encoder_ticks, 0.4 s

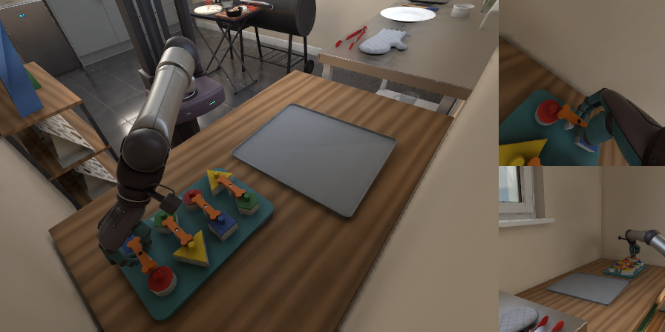R joints 16 63 -40 38 7 61 52, 657 -420 83, 0 0 -100, 11 -99 0, 12, tips 15 32 124, 24 59 125, 7 58 125, -10 43 56, -22 42 51. Torso joints 536. Base. Camera 1000 -356 564, -56 41 -72, 64 77 -7
2230,2762,1588,2481,2125,2747,2641,12,15,32,124,24,59,125,7,58,125,-10,43,56,-22,42,51,536,0,0,2048

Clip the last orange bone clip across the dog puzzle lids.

2231,2758,1598,2503,2127,2716,2613,0,16,46,120,23,52,122,6,52,122,-10,42,56,-22,42,51,536,0,0,2048
